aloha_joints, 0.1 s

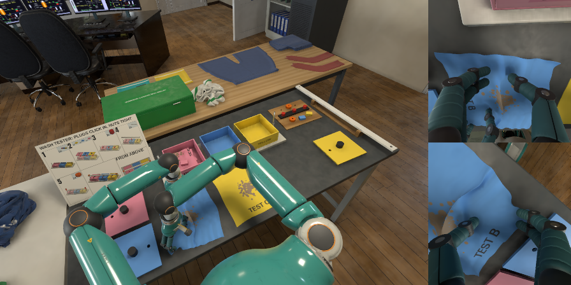R joints 131 25 -81 99 102 -80 -25, 367 126 19, -5 6 -100, -59 80 8, 64, tips 0 -45 144, 12 37 147, -12 37 147. L joints 129 52 -86 97 -76 84 -23, 512 56 39, 0 0 -100, -9 -100 0, 31, tips 0 23 146, 12 -24 147, -12 -26 147. Torso joints 337. Base. Camera -13 68 850, 66 -24 -71, -42 -90 -9
[2.252, 0.901, -1.507, 1.699, -1.331, 1.458, -0.398, 0.24, 0.000, 0.023, 0.146, 0.012, -0.024, 0.147, -0.012, -0.026, 0.147, 2.280, 0.439, -1.414, 1.735, 1.783, -1.388, -0.430, 0.51, 0.000, -0.045, 0.144, 0.012, 0.037, 0.147, -0.012, 0.037, 0.147, 0.337, 0.000, 0.000, 0.000]

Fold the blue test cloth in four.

[2.253, 0.891, -1.507, 1.690, -1.330, 1.459, -0.386, 0.20, 0.000, 0.021, 0.146, 0.012, -0.021, 0.147, -0.012, -0.022, 0.147, 2.277, 0.432, -1.417, 1.736, 1.778, -1.384, -0.422, 0.61, 0.000, -0.052, 0.145, 0.012, 0.042, 0.147, -0.012, 0.042, 0.147, 0.337, 0.000, 0.000, 0.000]
